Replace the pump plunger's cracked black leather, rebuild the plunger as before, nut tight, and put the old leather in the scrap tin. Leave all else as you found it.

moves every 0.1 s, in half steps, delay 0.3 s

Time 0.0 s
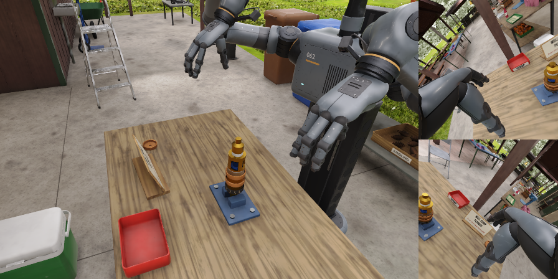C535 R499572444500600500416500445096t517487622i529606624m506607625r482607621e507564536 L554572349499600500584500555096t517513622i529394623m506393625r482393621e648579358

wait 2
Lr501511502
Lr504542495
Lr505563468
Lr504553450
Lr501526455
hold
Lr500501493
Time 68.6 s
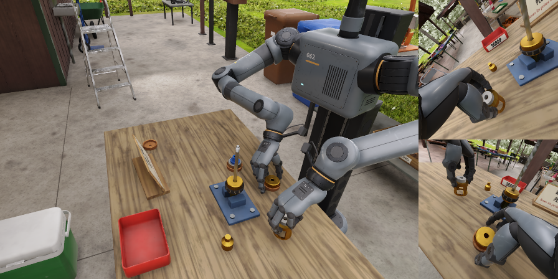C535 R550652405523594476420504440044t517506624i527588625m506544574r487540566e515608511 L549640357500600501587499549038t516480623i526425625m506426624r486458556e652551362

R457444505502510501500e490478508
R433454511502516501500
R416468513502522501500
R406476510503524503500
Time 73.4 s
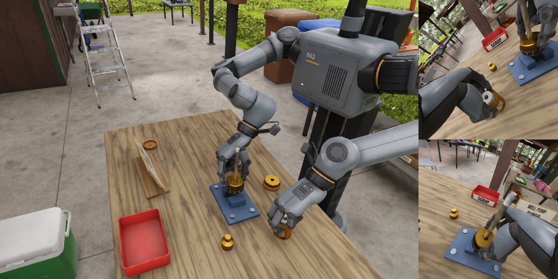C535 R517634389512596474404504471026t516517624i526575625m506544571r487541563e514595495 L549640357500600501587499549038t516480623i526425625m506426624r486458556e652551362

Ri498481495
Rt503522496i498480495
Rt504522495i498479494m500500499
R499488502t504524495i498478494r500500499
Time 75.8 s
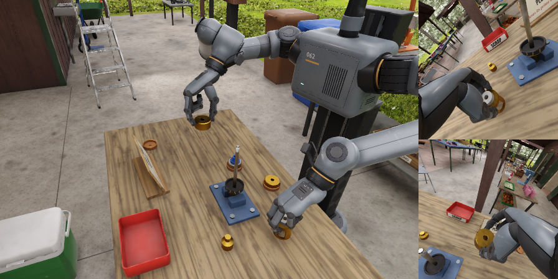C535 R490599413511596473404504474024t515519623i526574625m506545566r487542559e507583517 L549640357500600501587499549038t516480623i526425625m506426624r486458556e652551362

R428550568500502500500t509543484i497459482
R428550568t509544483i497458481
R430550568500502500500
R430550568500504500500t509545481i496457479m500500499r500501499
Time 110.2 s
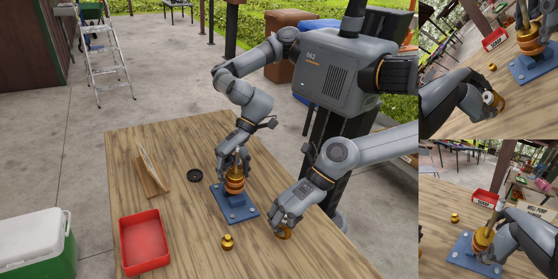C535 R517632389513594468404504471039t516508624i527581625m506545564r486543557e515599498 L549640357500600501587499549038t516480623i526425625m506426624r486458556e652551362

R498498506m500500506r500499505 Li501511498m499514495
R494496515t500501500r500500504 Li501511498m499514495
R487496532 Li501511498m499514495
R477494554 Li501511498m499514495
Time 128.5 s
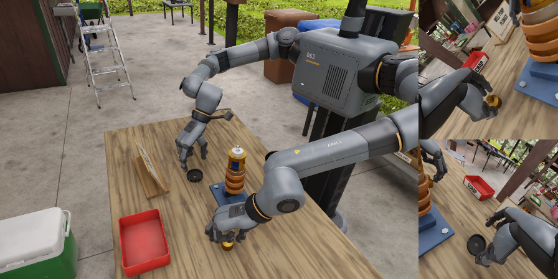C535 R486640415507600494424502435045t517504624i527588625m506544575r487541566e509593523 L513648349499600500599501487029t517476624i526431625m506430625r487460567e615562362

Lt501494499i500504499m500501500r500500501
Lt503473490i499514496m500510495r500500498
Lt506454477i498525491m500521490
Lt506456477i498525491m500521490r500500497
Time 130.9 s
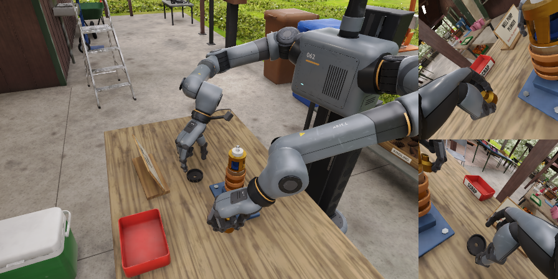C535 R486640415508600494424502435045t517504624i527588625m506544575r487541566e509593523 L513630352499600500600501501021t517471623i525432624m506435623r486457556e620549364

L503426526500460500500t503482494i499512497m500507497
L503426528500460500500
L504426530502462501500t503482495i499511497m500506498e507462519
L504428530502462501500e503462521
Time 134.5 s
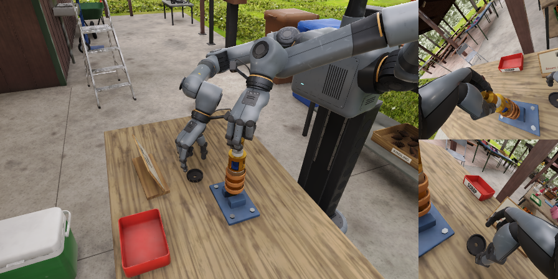C535 R486640415508600494424502435045t517504624i527588625m506544575r487541566e509593523 L520598388500600501547499589021t517471623i525432624m506435624r486457556e614521382

L504500501t503483495i499511497m500506498
L501500504
hold
L497498503
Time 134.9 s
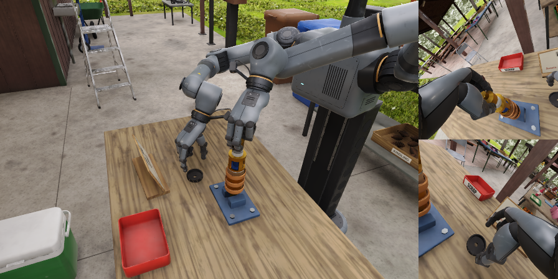C535 R486640415508600494424502435045t517504624i527588625m506544575r487541566e509593523 L520599388500600501547499589021t517471623i525432624m506435624r486457556e614521382

L498500501
L499504502
L500508500
hold
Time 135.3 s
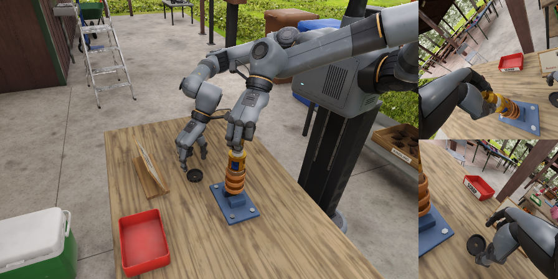C535 R486640415508600494424502435045t517504624i527588625m506544575r487541566e509593523 L520599388500600501546499589022t517471623i525432625m506435624r486457556e614521382

hold
hold
L499500502500510500500
L499502502500526500500t502486496i499509498m500504499e519502491
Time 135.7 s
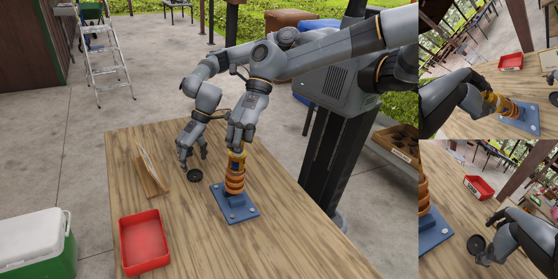C535 R486640415508600494424502435045t517504624i527588625m506544575r487541566e509593523 L520600388500600501546499589022t517471623i525432625m506435624r486457556e614522382

L500500500500558500500t502488497i499508498m500503499
L499500502499588502500t502490497i499507498e565522459
L499500502501602502500t502491498i499506499m500502499
L499500502502600501500t502492498
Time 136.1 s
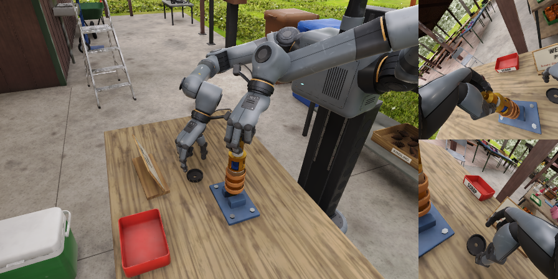C535 R486640415508600494424502435045t517504624i527588625m506544575r487541566e509593523 L520600388501600501564499577022t517471623i525431625m506434624r486457556e618523379

L499500502500592500500t502490497i499508498m500503499
L499500502499584502500t502489497i499509498m500504499
L499500504500580500500t502488497e505544472
L499500504500580500500t503485496i499510498m500505499e493568465
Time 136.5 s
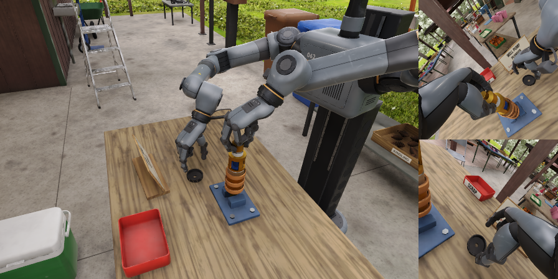C535 R486640415507600494424502435045t517504624i527588625m506544575r487541566e509593523 L520600387500600501599500515023t517472623i526431625m506434624r486457556e629529371

L501500504500582500500e481582464
L501500502501588498500i499509498
L501500502501598498500t502486497i499508498m500503499
L501500504500606500500t502489497i499507498m500502499
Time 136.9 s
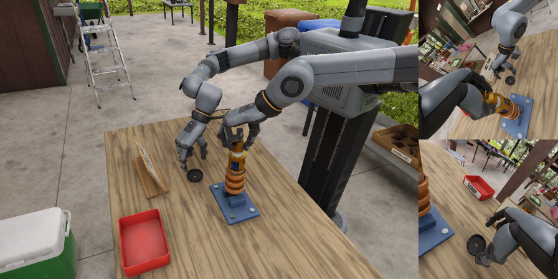C535 R486641415508600494424502435045t517504624i527588625m506544575r487541566e509593523 L519600387499600500590501457022t517472623i525432625m506435624r486457556e629542364

L501500504500608500500t501490497i500506498
L501500502501606498500t502492498i500505499m500500499
L503500503501606498500t501493499e395522544
L503500503498606499500t502488497i499507498m500503499
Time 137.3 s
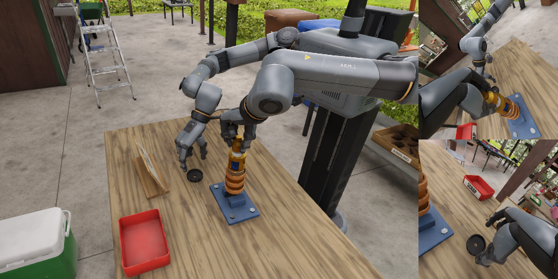C535 R486641415508600494424502435045t517504624i527588625m506544575r487541566e509593523 L519600387499600501537501407022t517472623i525432625m506435624r486457556e613553365

L503500503498606499500t502483495i499510497m500505498e406504566
L501500502498594499500m500505499
L501500502496574499500t503482495m500505499e447472560
L503500503496560499500e453438568
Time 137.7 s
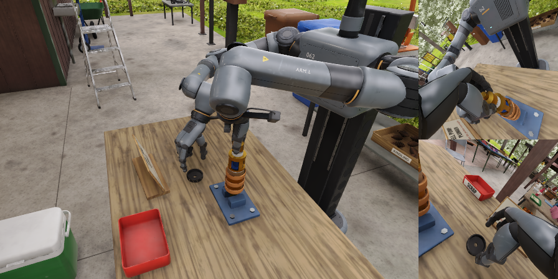C535 R486641415508600494424502435045t517504624i527588625m506544575r487541566e509593523 L519600387498600502470501405023t517473623i525432624m506434624r486457556e598557372

L503500503496554499500e456428581
L504500501496554499500e459438591
L502498499496556499500t501483495i499508498m500503499e463456592
L502498499496558499500m500502499e475472570
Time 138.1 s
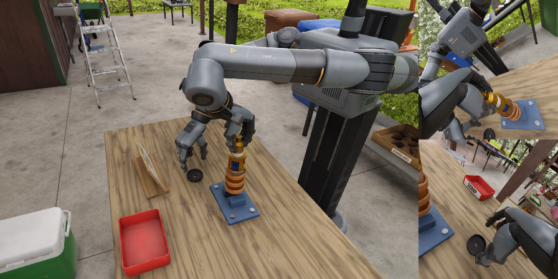C535 R486641415508600494424502435045t517504624i527588625m506544575r487541566e509593523 L519601388499600503422501437022t518473623i525433624m506436624r486457556e582548390

L502498499496556499500t501488497i500506499
L502500499498544499500t500496500i500502500m500501500
L503500497498528499500t500501500i500500499m500501500e506496491
L503498497496504501500t500502500i500499500m500499500
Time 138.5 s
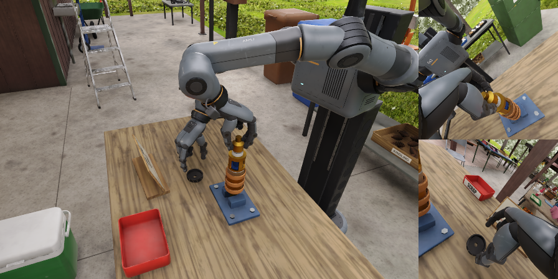C535 R486640415508600494424502435045t517504624i527588625m506544575r487541566e509593523 L519601388500600502404500473022t518473623i525432624m506436624r486457556e577541404

L501500496496480501500t500502500i500498500m500498500e499500502
L501500496498442499500t500502500i500498500m500497500
L501500498498408499500t500505500i501495500m500492500r500501502
L503500495500392500500t499506499i500495500m500492500r500501505e538506427
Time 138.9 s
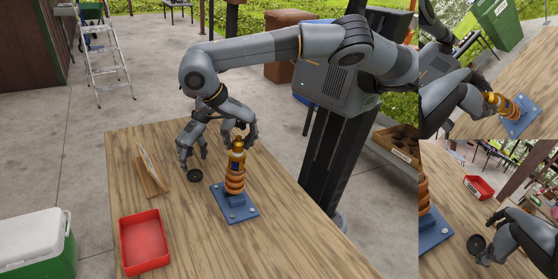C535 R486640415508600494424502435045t517504624i527588625m506544575r487541566e509593523 L519601388499600501402500478026t518476624i526431624m506435624r486457556e578541403

L503500495500388500500t499505500m500493501r500503507e566500402
L505498495500386500500t499502500r500502507e587498393
L504496499500386500500r500501505e602498399
L502496501500388500500r500500503e613502410
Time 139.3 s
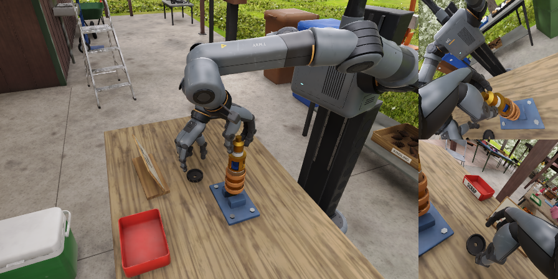C535 R486640415508600494424502435045t517504624i527588625m506544575r487541566e509593523 L519601388499600501442500419038t517481623i526426624m506427624r487459561e585542390

L500496500500388500500r500500502e616508423
L502498501499386502500e618506438
L502496501499388502500
L501496502501396504500
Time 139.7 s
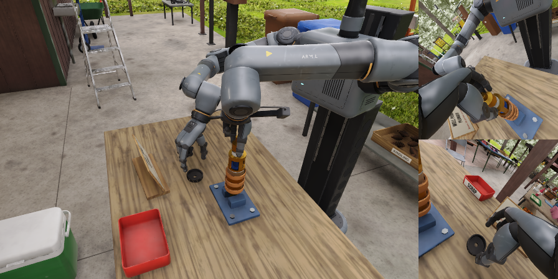C535 R486640415508600494424502435045t517504624i527588625m506544575r487541566e509593523 L519601388501600500521500402040t517482624i526425624m506425625r487460566e606543371

L499496502499402504500
L501498502499412502500e545438524
L501498504499422502500
L501498502499426502500
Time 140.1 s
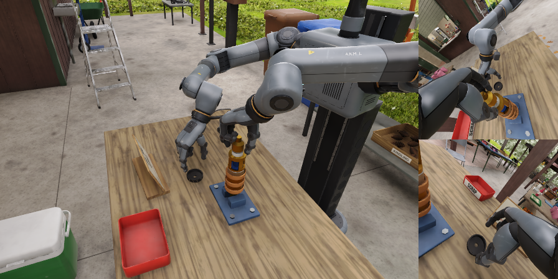C535 R486640415508600494424502435045t517504624i527588625m506544575r487541566e509593523 L519601387500600500583500445040t517482624i526425624m506425625r487460566e625536368

L501498502499428502500e497426557
L501498502499430502500e489440551
L499500502498432499500e489474524
L499502502500424500500e484506498
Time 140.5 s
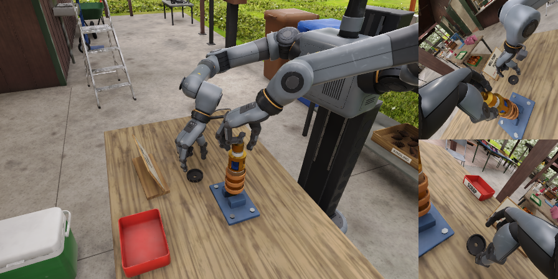C535 R486640415508600494424502435045t517504624i527588625m506544575r487541566e509593523 L520601388500600501600500492040t517482624i526425624m506425625r487460566e628526374

L498500499500408500500e468520489
L498498499499394502500
L498498501500390500500
L497498503498388499500
